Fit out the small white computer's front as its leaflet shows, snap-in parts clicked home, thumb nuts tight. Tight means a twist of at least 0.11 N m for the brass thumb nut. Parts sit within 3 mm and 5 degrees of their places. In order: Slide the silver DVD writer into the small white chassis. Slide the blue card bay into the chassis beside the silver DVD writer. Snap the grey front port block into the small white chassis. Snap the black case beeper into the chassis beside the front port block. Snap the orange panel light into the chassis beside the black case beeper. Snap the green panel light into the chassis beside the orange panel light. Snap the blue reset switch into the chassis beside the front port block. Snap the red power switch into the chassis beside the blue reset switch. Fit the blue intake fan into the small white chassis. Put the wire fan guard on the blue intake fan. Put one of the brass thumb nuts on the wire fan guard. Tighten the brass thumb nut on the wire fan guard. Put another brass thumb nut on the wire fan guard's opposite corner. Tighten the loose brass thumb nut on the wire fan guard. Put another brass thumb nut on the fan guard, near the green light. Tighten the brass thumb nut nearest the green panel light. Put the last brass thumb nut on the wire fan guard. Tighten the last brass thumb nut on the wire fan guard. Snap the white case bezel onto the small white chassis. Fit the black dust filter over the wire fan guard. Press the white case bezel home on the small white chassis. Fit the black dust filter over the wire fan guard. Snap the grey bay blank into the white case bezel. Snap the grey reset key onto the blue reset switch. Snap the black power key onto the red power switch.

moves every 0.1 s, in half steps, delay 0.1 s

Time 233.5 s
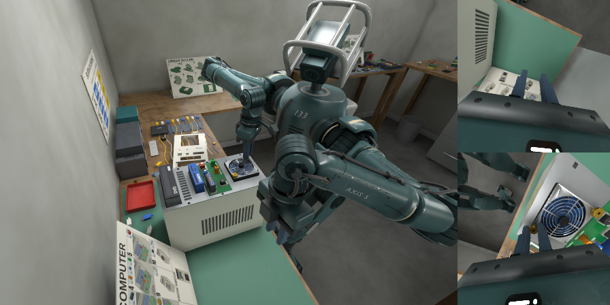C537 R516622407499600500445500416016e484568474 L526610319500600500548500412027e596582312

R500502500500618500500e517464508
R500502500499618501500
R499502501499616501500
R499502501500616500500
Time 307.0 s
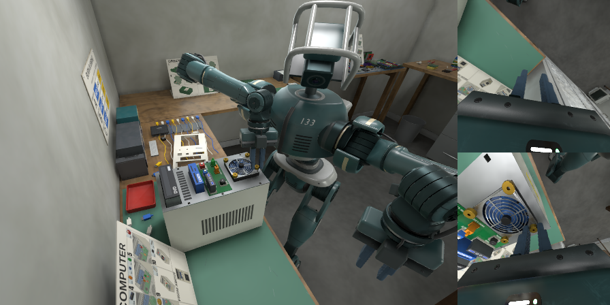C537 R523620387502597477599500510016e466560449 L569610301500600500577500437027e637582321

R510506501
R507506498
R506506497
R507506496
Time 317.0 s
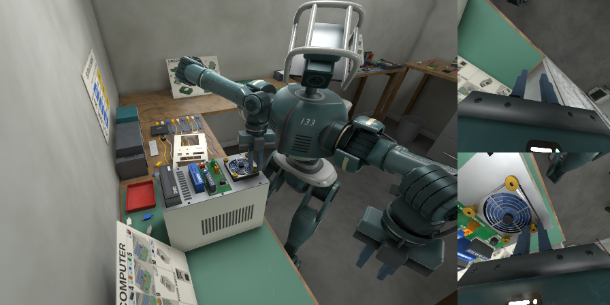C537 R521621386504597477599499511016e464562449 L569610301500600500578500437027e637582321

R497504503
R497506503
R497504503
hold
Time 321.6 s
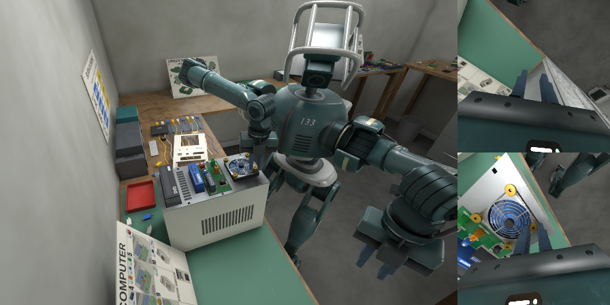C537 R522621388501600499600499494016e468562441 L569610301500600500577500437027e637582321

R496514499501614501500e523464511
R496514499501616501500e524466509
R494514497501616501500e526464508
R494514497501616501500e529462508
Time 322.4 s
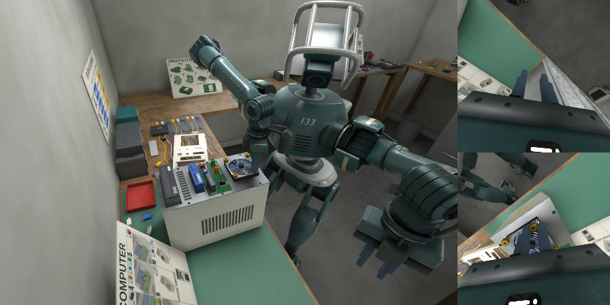C537 R522621389502600500490501401016e479546447 L569610301500600500578500437027e637582321

R497510494499618501500e547460508
R500506500499614501500e550462511
R499506499500614500500
R497504497501614501500
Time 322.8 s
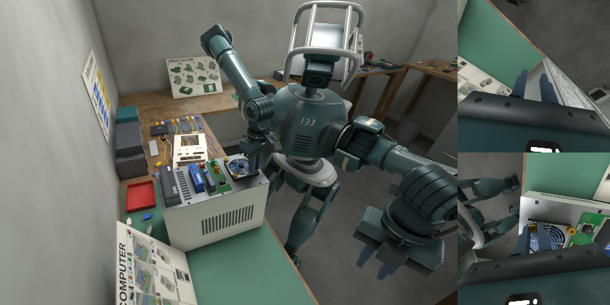C537 R521622388501600499420500440015e488538448 L569610301500600500578500437027e637582321

R496504493500616503500e538476503
R493504490497616503500e521488501
R490504485497616503500e508496500
R485504484496618504500e504498498
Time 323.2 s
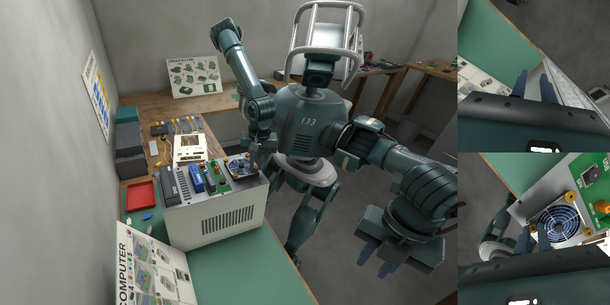C537 R523622390502600501401502516015e495534450 L570610301500600500577500437027e637582321

R487502485497616503500e503500497
R485502486499616504500e503500497
R480502492500618506500e504498498
R474502495502620507500e504498501
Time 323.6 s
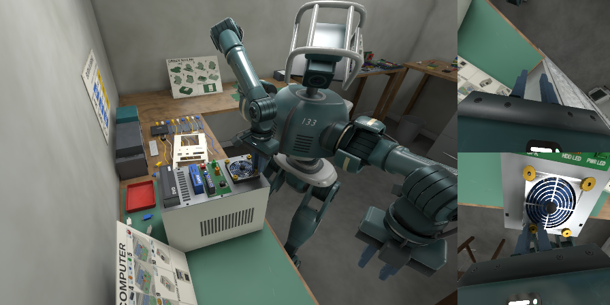C537 R525622388503600500443502582015e495534449 L570610301500600500578500437027e637582321

R469504498502620507500e504498501
R465508500503620508500e506498500
R467508497503616508500e526486502
R477502498502582507504e531484502
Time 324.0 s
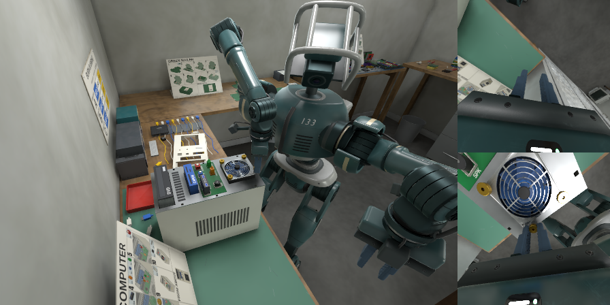C537 R523623388502600500522500598015e495534449 L569610301500600500577500437027e637582321

R482500499500538506500
hold
hold
hold
hold
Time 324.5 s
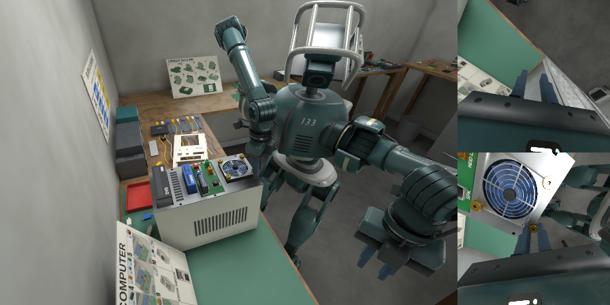C537 R524623388502600499546500589015e498532449 L570610301500600500577500437027e637582321

R497500500500500500500
hold
hold
hold
R500500500500500500500
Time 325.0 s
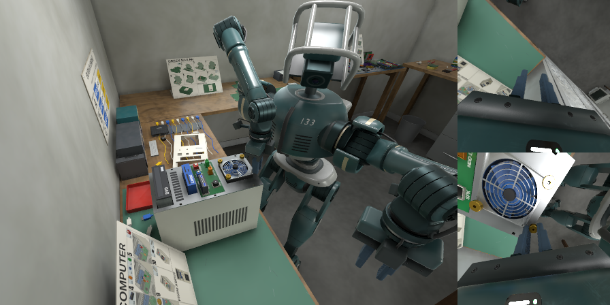C537 R524623387503600499546499589015e498532449 L569610301500600500577500437027e636582321

hold
hold
hold
R490500502500456506510
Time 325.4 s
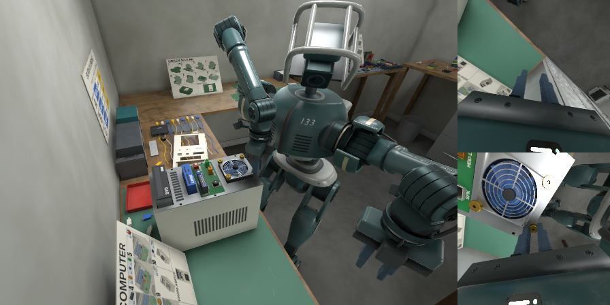C537 R524623387503600499546499589015e499532449 L569610301500600500577500437027e636582321

R482500502500412506508
R485500502500390503500
R489500495497388500500
R494500492497388500500
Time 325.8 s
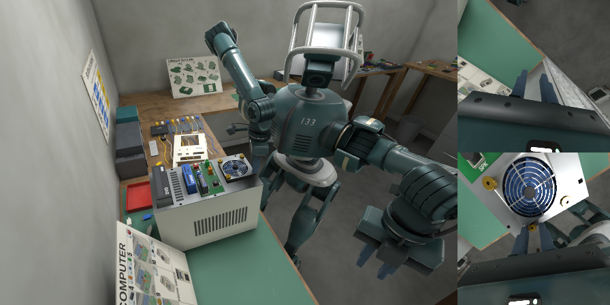C537 R522623389500600500489500599022e491536448 L569610301500600500577500437027e637582321

R498500496497400500485
R501500501500466500500
R501500501500536500500
R500500500500574500500e538470506
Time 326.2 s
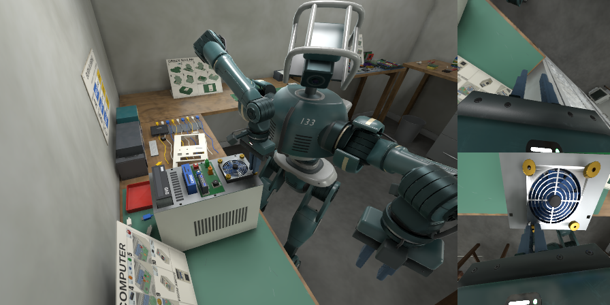C537 R521623388500600499447501585005e483542447 L569610301500600500577500437027e637582321

R500500500500582500500
R500500500500582500500
R500500500501576501500
R496500502501550501500
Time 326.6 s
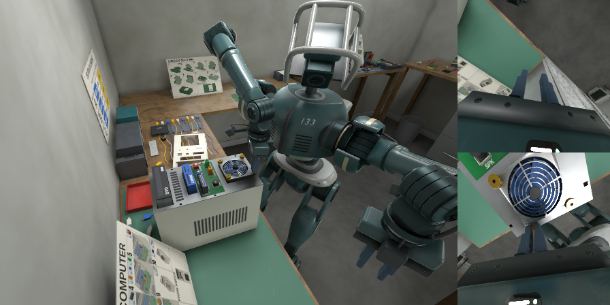C537 R522623387501600499501501600006e491536448 L569610301500600500578500437027e637582321

hold
hold
hold
R499502501
R506502500
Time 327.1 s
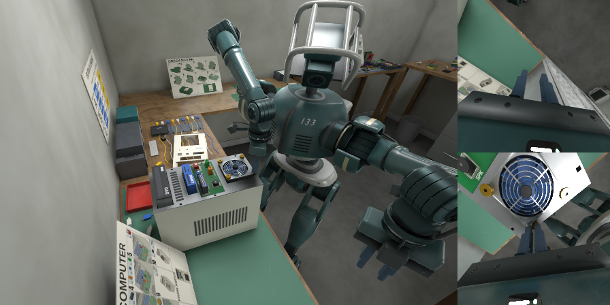C537 R522623387501600499516501599006e494534448 L569610301500600500578500437027e637582321

R506496500500500500500
R504486498499500499528
R501478499
R500474500
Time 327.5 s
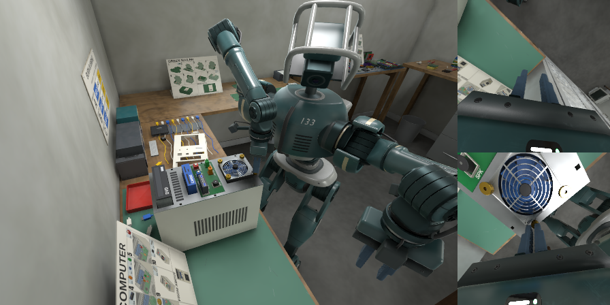C537 R523622387501600499516501599009e494534448 L569610301500600500577500437027e637582321

R500472500
R500474500
R501482501
hold
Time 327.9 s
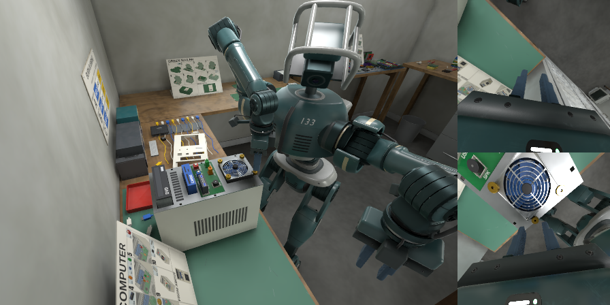C537 R523616387501600499516501599033e494533451 L569610301500600500577500437027e637582321

R500500500
hold
hold
hold
R500504500501488501496
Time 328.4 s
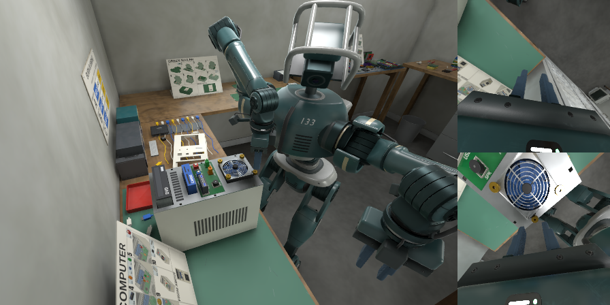C537 R523615387501600499516501599033e494533451 L569610301500600500578500437027e637582321

R500506500501476501500
R501508501500466500500
R500510503500462500500
R500510503500462500500
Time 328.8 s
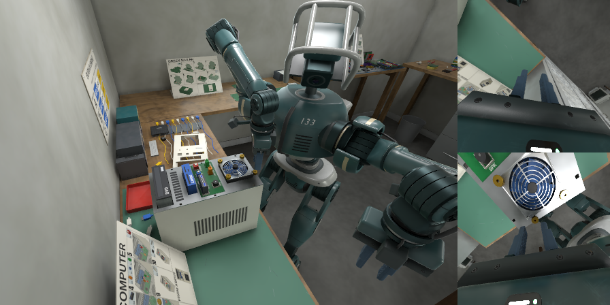C537 R523617387501600499498501600029e492534450 L569610301500600500577500437027e637582321

R500510503500462500500
R500510503500466500500
R500512503500470500500
R499520501500480500500
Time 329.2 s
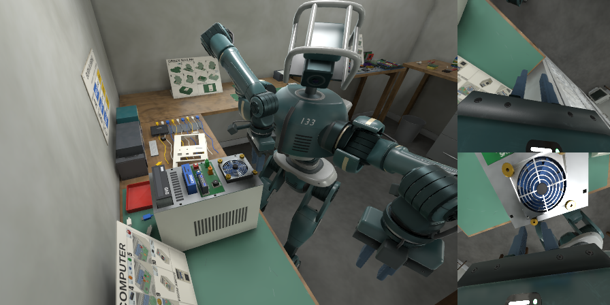C537 R523619388500600499473501596029e488537449 L569610301500600500577500437027e637582321

R500528500500488500500
R500536500
R500536500
R500522500
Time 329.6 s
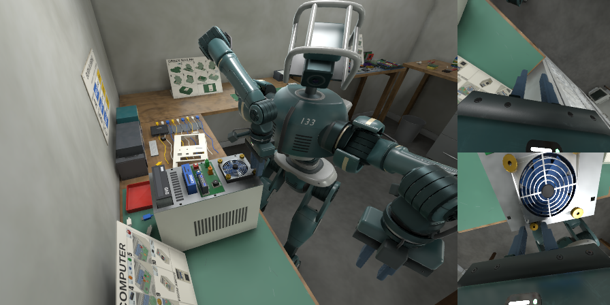C537 R523625388500600499465501594029e487539446 L569610301500600500578500437027e637582321

hold
hold
R500500500500500500478
hold
hold
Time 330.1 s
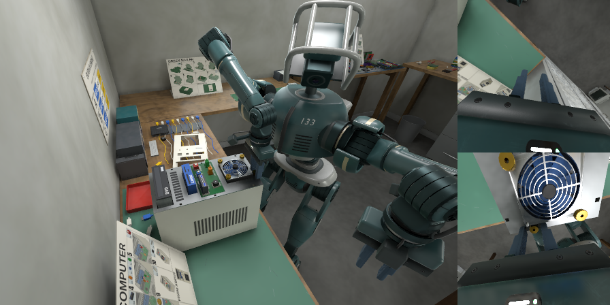C537 R523627388500600499465501594024e487540445 L569610301500600500578500437027e637582321

hold
hold
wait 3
R500466500
R500436500500496500500
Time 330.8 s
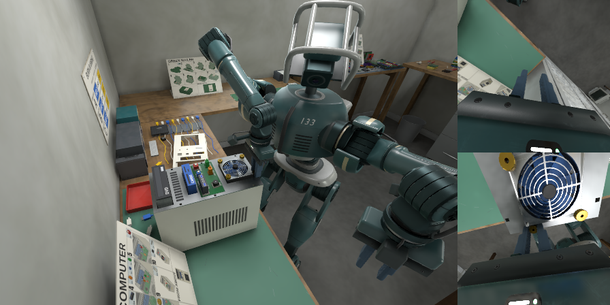C537 R523627388500600499465501594015e487540445 L569610301500600500578500437027e637582321

R499436499500478500500
R494460497500458500500
R493482496500440500500
R493494496500432500500
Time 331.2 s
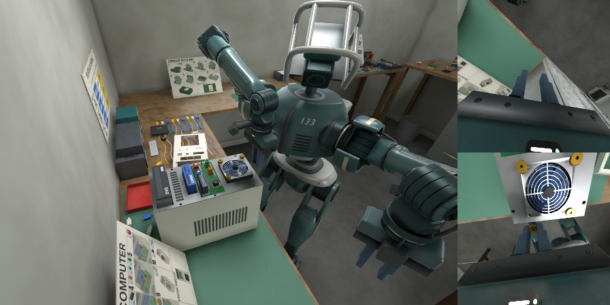C537 R523616388500600499452501588015e485540449 L569610301500600500577500437027e637582321

R493500496501428501500e477524489
R493500493500428500500e480524489
R493500493500428500500
R491500495500430500500
